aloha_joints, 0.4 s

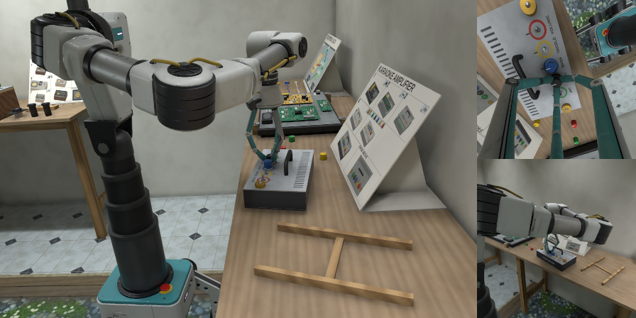R joints 76 33 -77 101 -102 96 121, 474 -53 74, -1 0 -100, -56 83 1, 14, tips 0 -14 198, 12 7 198, -11 7 198. Torso joints 337. Base. Camera 549 -999 471, -16 91 -38, 99 13 -9
[1.328, 0.582, -1.344, 1.769, -1.789, 1.683, 2.120, 0.08, 0.000, -0.014, 0.198, 0.012, 0.007, 0.198, -0.011, 0.007, 0.198, 0.337, 0.000, 0.000, 0.000]

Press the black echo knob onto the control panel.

[1.314, 0.582, -1.352, 1.760, -1.802, 1.670, 2.113, 0.10, 0.000, 0.007, 0.190, -0.016, -0.013, 0.184, 0.014, -0.008, 0.185, 0.336, 0.000, 0.000, 0.000]
